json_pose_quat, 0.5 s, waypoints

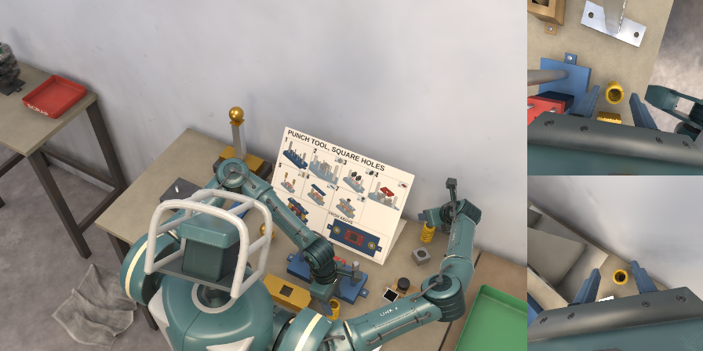R 669 -301 126, 43 44 -78, 71 -70 0, 54. L 288 -172 86, 1 -24 -97, -100 0 -1, 54. Base. Camera -396 -442 1429, 55 38 -75, 52 -85 -5
{"right": {"position": [0.669, -0.301, 0.126], "rotation": [0.127, -0.872, -0.364, -0.302], "gripper": 0.054}, "left": {"position": [0.288, -0.172, 0.086], "rotation": [0.084, 0.700, -0.704, 0.089], "gripper": 0.054}, "base": [0.000, 0.000, 0.000]}

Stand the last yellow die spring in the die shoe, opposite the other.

{"left": {"position": [0.288, -0.172, 0.071], "gripper": 0.005}}
